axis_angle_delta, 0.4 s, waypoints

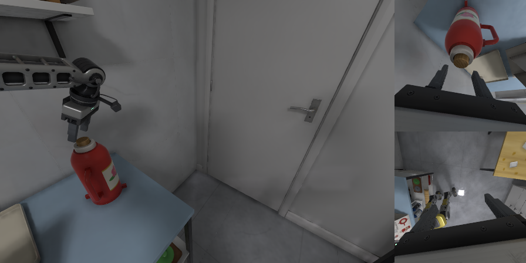R 345 -397 529, 0 0 -100, 0 -100 0, 110. L 419 518 308, -17 44 -88, -93 -37 -1, 56. Base. Head 16 31. Camera 126 25 565, 82 24 -52, 28 -96 0

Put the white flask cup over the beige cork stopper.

right position: 0.0 0.0 0.0
left position: -0.4 -1.1 2.9; rotation: 0.94 -0.34 0.05 0.6; gripper: 8.2
base: -0.1 0.0 0.0
head: -0.8 0.0
